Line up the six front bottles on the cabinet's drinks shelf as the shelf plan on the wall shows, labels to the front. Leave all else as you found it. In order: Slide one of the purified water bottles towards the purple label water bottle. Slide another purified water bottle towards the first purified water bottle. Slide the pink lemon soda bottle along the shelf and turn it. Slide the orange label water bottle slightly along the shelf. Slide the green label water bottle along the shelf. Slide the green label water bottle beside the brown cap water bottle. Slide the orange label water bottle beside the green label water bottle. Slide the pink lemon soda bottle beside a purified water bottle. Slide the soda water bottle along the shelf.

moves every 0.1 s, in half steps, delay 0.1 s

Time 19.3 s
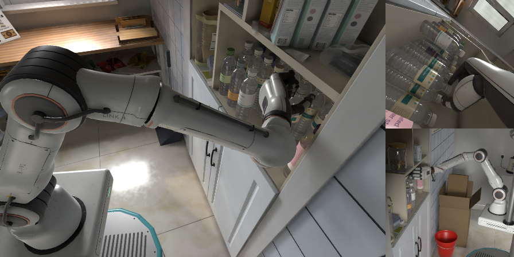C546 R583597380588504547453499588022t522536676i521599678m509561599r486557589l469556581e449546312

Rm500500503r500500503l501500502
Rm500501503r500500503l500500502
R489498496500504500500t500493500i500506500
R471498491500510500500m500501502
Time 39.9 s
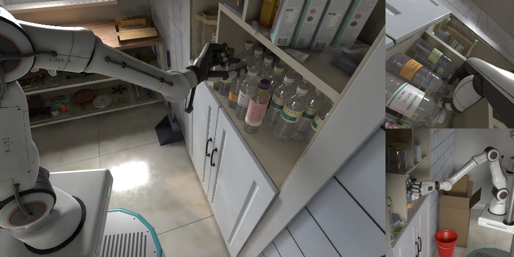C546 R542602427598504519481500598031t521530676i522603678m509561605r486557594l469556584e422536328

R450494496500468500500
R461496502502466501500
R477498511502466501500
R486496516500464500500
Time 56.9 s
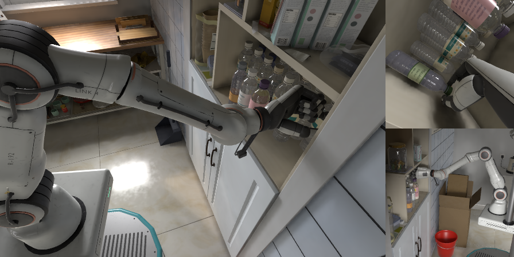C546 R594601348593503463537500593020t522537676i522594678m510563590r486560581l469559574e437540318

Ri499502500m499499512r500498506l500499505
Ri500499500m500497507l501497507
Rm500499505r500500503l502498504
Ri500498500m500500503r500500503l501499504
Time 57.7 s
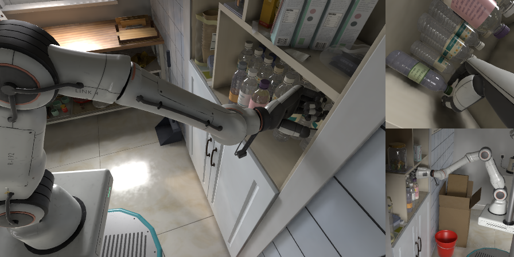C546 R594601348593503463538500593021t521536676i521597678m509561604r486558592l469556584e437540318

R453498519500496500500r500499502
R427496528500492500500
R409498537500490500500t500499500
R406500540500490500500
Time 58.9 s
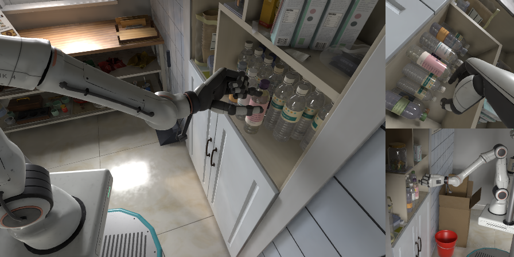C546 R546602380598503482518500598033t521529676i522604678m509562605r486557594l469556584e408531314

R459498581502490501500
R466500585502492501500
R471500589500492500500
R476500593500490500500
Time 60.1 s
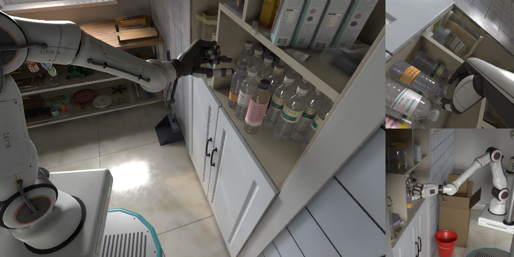C546 R534602429600503496504500600033t521529676i522604678m509562605r486557594l469556584e417535331

hold
hold
hold
R501498498
hold
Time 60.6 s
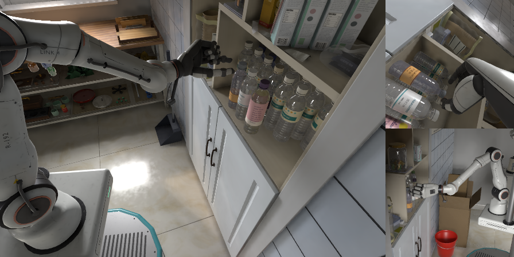C546 R534602429600503497503500600033t521529676i522604678m509562605r486557594l469556584e417535331

R501498496
hold
R499498497
hold
R507498498t500505500i500495500
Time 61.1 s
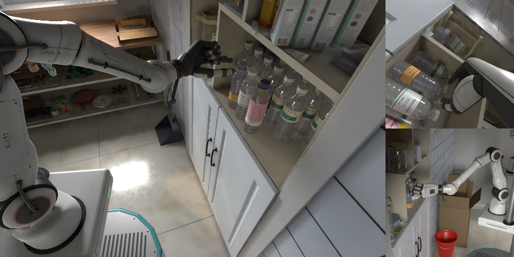C546 R534602428600503497503500600033t521529676i522604678m509562605r486557594l469556584e417535331

R525498496
R541498494t500505500i500495500
R545496493500500500500t500504500i500495500
R536498496t500503500i500495500
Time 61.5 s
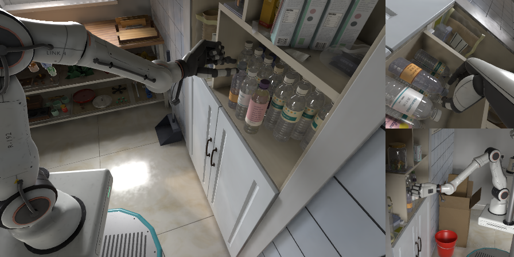C546 R541602428600503497503500600025t521534676i522599678m509562605r486557594l469556584e420536333

R522498498t500503500i500495500
R511496498t500503500i500495500
Rt500504500i500495500
Rt500504500i500494500
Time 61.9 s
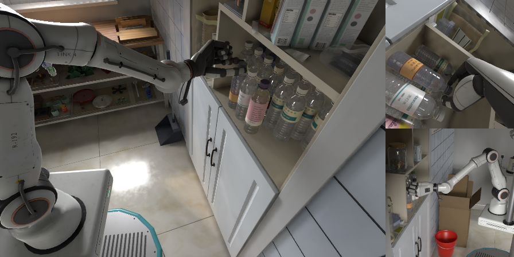C546 R546602428600504497503500600018t522538676i522593678m509562605r486557594l469556584e422537334

Rt499504500i499499499
Rt499504500
Rt500499500i500498500
Rt501507498i502488498m500500498r500501498l501500499
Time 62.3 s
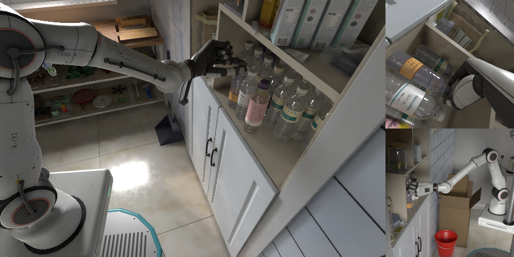C546 R546602428600504497503500600013t521542677i521592678m509562605r486557594l469556584e422537334

Rt502517495i503479494m500499495r500500496l501501496
Rt502524492i504475491r500500496
Rm500500495r500500496l501501496
Rt502523493m500500495r500500496l501501497
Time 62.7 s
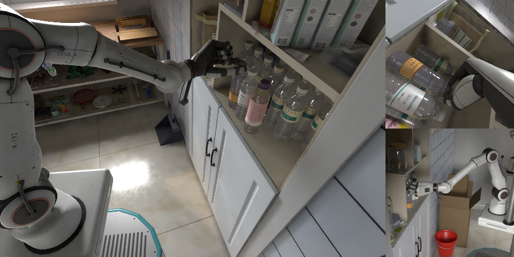C546 R546602428600504497503500600010t522543676i522588678m509561601r486557590l470557581e422537334

Rm500500496r500500496l500501497
Rm500500496r500501496l500501497
Rm500500496r499501496l500501497
R497496497t502523493m500500496r499501496l500501497
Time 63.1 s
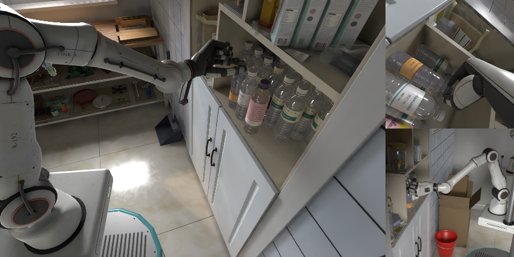C546 R546602428600503497503500600010t522543676i522588678m510562596r486557585l470558577e422537334

R497488497m500501496r499501496l500501497
R496482499
R492480499i504477492m500502498r500502498
R484484496
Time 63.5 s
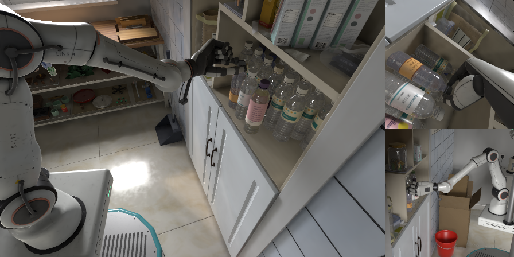C546 R546601428600504497503500600011t522543676i522587678m510562591r486558581l469560573e421537333

R477488493500498500500
R470492489500496500500m500500499r500502499
R465494480500494500500
R463496469501494498500
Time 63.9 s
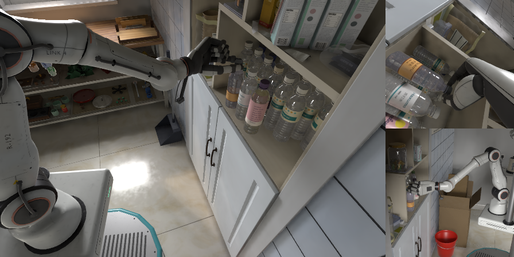C546 R540600427600504499501500600011t523543676i523588678m510564589r486561579l469560573e417535329

R463494456501494498500
R467496441500492500500
R474494426500492500500
R487496414500492500500
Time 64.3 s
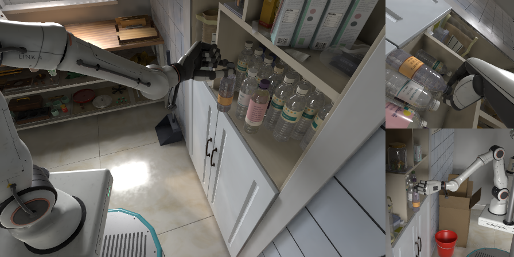C546 R533600419600503504496500600011t523543676i523588678m510564589r486561579l469560573e412532322

R502496404500492500500
R515496397500492500500
R527496395500494500500
R539498395500494500500
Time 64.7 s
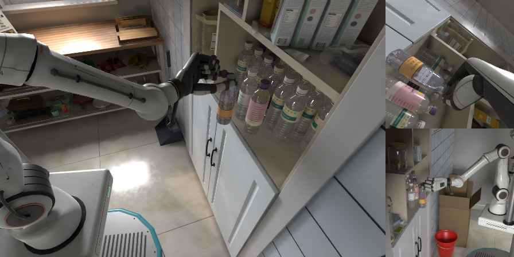C546 R533599397599503513487500599011t523543676i523587678m510564589r486561579l469560573e403530311

R550496399500494500500
R560498407500494500500
R571498413500494500500
R582498424500494500500
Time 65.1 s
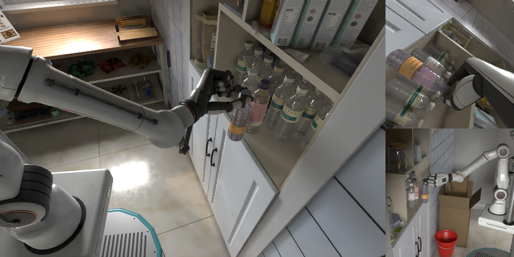C546 R544600377598504520480500598011t523543676i523587678m510564589r486561579l469560573e409531310

R592496436500494500500
R597496453500494500500
R598498466501494498500
R595498476501494498500
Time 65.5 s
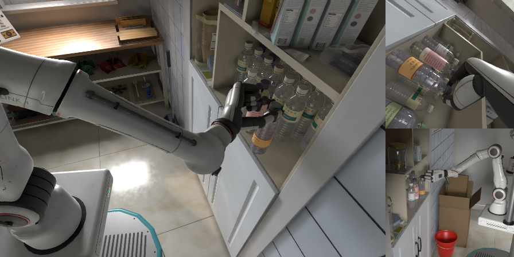C546 R564600365596504526474500597011t523543676i523587678m510564589r486561579l469560573e428535310

R583496484500496500500
R571494492501496498500
R558498498
R544502502
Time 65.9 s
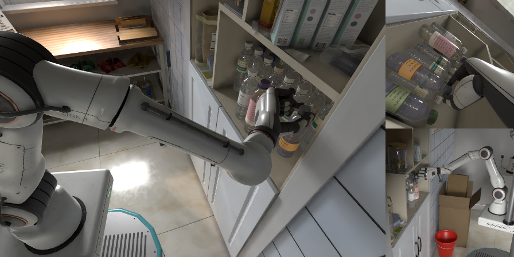C546 R582600363595504530470500595011t523543676i523588678m510564589r486561579l469560573e443542309

R526504503500500500500
R512504502
R504506500503500499500
hold
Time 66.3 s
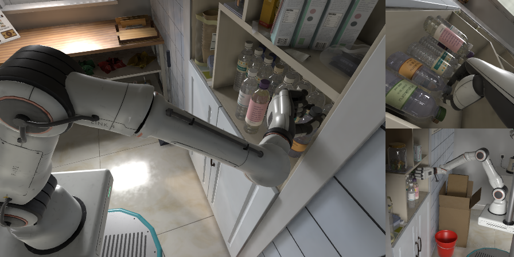C546 R588602363595504531469500595011t523543676i523588678m510564589r486561579l469560573e447544309

R496502499500500500500
hold
hold
hold
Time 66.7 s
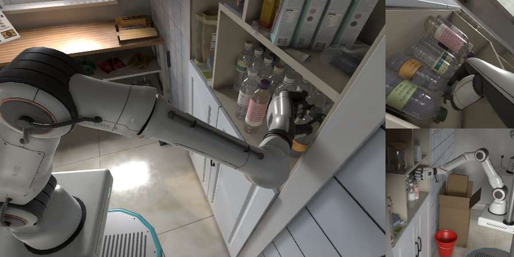C546 R588603363595504531469500595011t522543676i523588678m510564589r486561579l469560573e447545309

Rt501516496i502483495
R499498497t501505499i501495499
Rt500499500i500501500
Rt500499500i500501500
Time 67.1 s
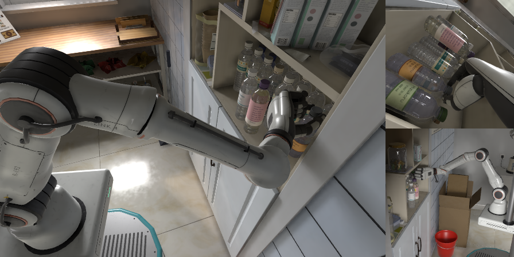C546 R589603363595504531469500595013t521542676i522589678m510564589r486561579l469560573e448545309

Rt500498500i500501500
R496496499t500498500i500501500
Rt500496500i500505500m500500503r500499502l500499502
Rt500496500i499505500m500499507r500498506l501497504
